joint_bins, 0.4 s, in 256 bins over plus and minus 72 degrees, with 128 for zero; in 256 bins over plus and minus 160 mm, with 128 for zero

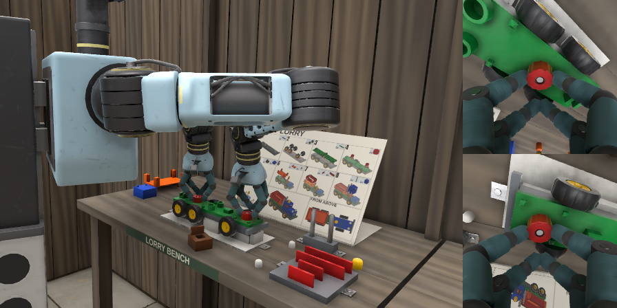R joints 95 32 -107 115 -101 68 140, 424 -41 80, 17 12 -98, -59 81 0, 19, tips 18 -18 129, 19 18 130, -19 5 130, -19 -4 130. L joints 86 42 -99 129 -107 92 -125, 360 137 78, 12 18 -98, -84 54 0, 20, tips 19 18 130, 19 -18 131, -19 -5 130, -19 5 130. Torso joints 651. Base. Camera -83 -817 389, 49 85 -18, 87 -49 4

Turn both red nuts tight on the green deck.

128 128 128 128 128 128 128 11 128 128 128 128 128 128 128 128 128 128 128 128 129 129 127 130 126 125 113 11 128 128 128 128 128 128 128 128 128 128 128 128 128 128 128 128
